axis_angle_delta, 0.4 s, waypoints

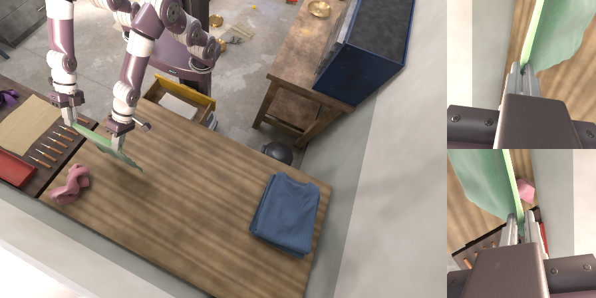R 605 -98 1149, 63 10 -77, 77 -4 63, 11. L 609 117 1151, 64 -9 -76, -77 -2 -64, 5. Base. Camera 715 559 1884, -35 -10 -93, -43 90 7

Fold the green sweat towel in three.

right position: 0.0 0.0 0.0; gripper: 0.7
left position: 0.0 0.0 0.0; rotation: 0.49 -0.87 -0.11 0.1; gripper: 0.4
base: 0.0 0.0 0.0
